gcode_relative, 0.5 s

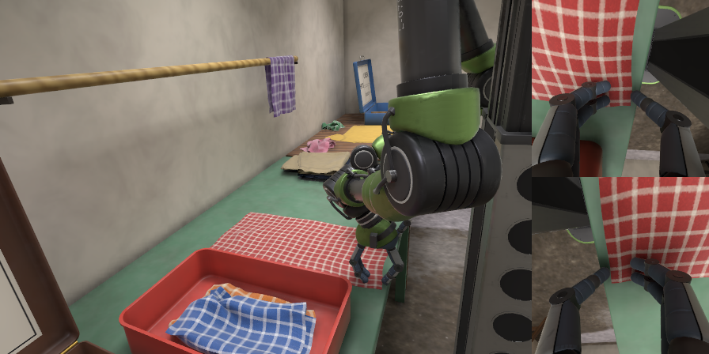R 128 -184 17, -1 0 -100, 100 -3 -1, 28, tips 0 -23 145, 12 22 146, -12 22 146. L 132 35 17, 0 0 -100, -100 2 0, 28, tips 0 23 145, 12 -22 146, -12 -22 146. Base. Camera 39 716 521, 44 -84 -33, -90 -43 -10

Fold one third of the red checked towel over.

T1 G91 G1 X6.3 Y-0.2 Z-0.1 A0.0 B0.0 C0.0 S15.9
T1 M100 (thumb) 0.0 6.6 0.0
T1 M100 (index) 0.0 -6.6 -0.2
T1 M100 (middle) 0.0 -6.8 -0.5
T2 G91 G1 X6.1 Y-0.1 Z0.5 A0.0 B0.0 C0.0 S13.2
T2 M100 (thumb) 0.0 -8.3 0.5
T2 M100 (index) 0.0 8.5 0.3
T2 M100 (middle) 0.0 8.7 -0.2
